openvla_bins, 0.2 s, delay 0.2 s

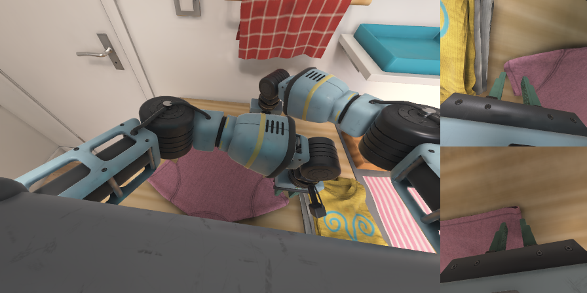R 167 -95 664, 1 45 89, 99 12 -7, 28. L 202 145 495, 0 57 82, -99 -11 7, 33. Base. Head 8 55. Camera 535, 0 -57 -82

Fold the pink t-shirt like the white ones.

128 132 135 128 128 128 64 128 134 134 128 128 128 77 128 128 128 128 128
